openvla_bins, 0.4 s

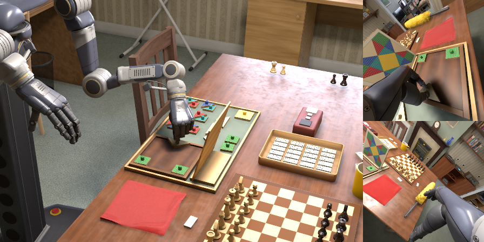R -306 23 1255, -2 86 51, 97 14 -20, 96, tips 15 -12 123, 21 106 124, 4 106 125, -13 107 122, -28 104 102. L -16 62 1821, -3 86 50, -26 -49 83, 1, tips 15 -35 125, 16 -57 126, 7 -44 65, -10 -42 58, -22 -41 53. Base. Camera 1024, 2 -86 -51

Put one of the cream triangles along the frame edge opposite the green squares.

128 128 128 128 128 128 255 128 128 128 128 128 128 128 128 128 128 128 128 128 128 128 128 130 131 128 128 128 0 128 128 128 128 128 128 128 128 128 128 128 128 128 128 128 128 128 128
